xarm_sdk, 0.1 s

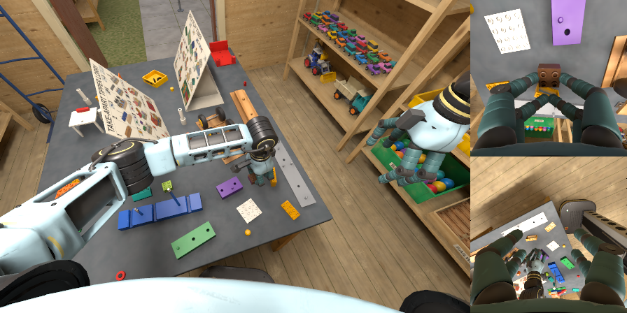R 362 -290 1132, 0 8 -100, -100 5 0, 76, tips 18 -46 131, 19 46 131, -19 46 131, -19 -46 131. L 446 -54 883, 5 -8 -100, 87 49 0, 26, tips 18 22 130, 19 -21 131, -19 -7 127, -19 7 127. Base. Head 4 56. Camera 124 3 1466, 56 4 -83, 7 -100 0
right.set_servo_cartesian([362.4, -289.9, 1131.9, 179.8, 4.4, -92.9])
right.set_gripper_position(575)
right.move_thumb(18.3, -46.1, 130.8)
right.move_index(18.6, 45.6, 131.0)
right.move_middle(-18.6, 45.6, 130.9)
right.move_ring(-18.6, -45.7, 130.9)
left.set_servo_cartesian([446.5, -53.9, 883.4, 179.8, 5.2, 119.5])
left.set_gripper_position(199)
left.move_thumb(18.4, 21.7, 130.4)
left.move_index(18.6, -20.6, 130.9)
left.move_middle(-18.6, -6.7, 126.7)
left.move_ring(-18.6, 6.9, 126.6)
base.move(0.0, 0.0, 0.0)
head.move(4.1, 56.0)

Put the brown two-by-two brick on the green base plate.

right.set_servo_cartesian([362.3, -289.7, 1132.1, 179.9, 4.4, -92.9])
right.set_gripper_position(577)
right.move_thumb(18.3, -46.3, 130.8)
right.move_index(18.6, 45.7, 130.9)
right.move_middle(-18.6, 45.9, 130.8)
right.move_ring(-18.6, -45.7, 130.8)
left.set_servo_cartesian([443.3, -22.9, 950.9, 179.8, 5.1, 117.5])
left.set_gripper_position(83)
left.move_thumb(18.4, 11.0, 127.3)
left.move_index(18.6, -2.9, 124.8)
left.move_middle(-18.6, -5.6, 126.8)
left.move_ring(-18.6, 5.8, 126.7)
